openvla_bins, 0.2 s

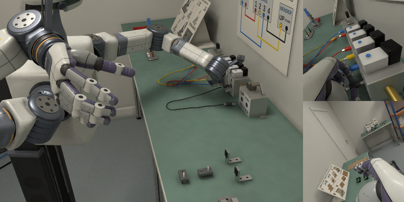R -49 -23 508, 94 33 -2, -17 44 -88, 96, tips 15 -12 123, 21 106 124, 4 106 125, -13 107 122, -28 104 102. L 325 -54 1451, 42 70 58, 21 54 -81, 2, tips 18 -34 106, 19 -58 107, 7 -45 63, -10 -42 56, -22 -42 51. Base. Camera 734, -7 -86 -50

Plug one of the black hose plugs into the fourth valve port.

128 128 128 128 128 128 255 128 128 128 128 128 128 128 128 128 128 128 128 128 128 128 132 128 128 128 128 128 0 128 127 128 129 129 127 128 128 128 128 128 128 128 128 128 128 128 128
